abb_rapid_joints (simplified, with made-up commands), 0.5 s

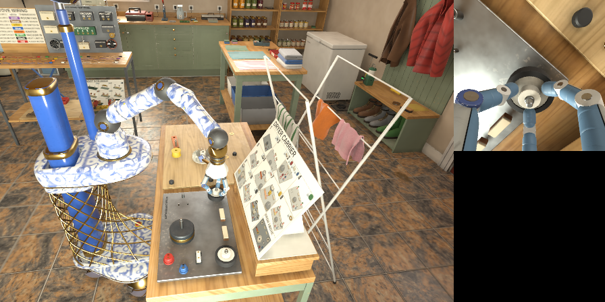R joints 11 54 -47 73 39 69 -68, 511 -337 59, -1 1 -100, 99 15 -1, 36, tips 0 -25 146, 23 13 146, -23 13 146. Torso joints 527. Base. Camera 377 -1195 837, 16 81 -56, 98 -17 4
MoveAbsJ [11.4,54.5,-46.6,73.2,39.3,69.4,-68.1], v10, fine, tool0;
g_MoveTo 36.0;
Set_thumb [0.0,-24.9,145.9];
Set_index [23.4,13.4,145.9];
Set_middle [-22.6,13.3,145.6];
Set_torso [527.3];
Set_base [0.0,0.0,0.0];

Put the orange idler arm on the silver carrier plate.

MoveAbsJ [5.5,48.9,-50.3,79.3,38.1,70.4,-67.7], v100, fine, tool0;
g_MoveTo 46.3;
Set_thumb [0.0,-33.7,146.8];
Set_index [28.8,16.8,146.5];
Set_middle [-28.9,16.5,146.5];
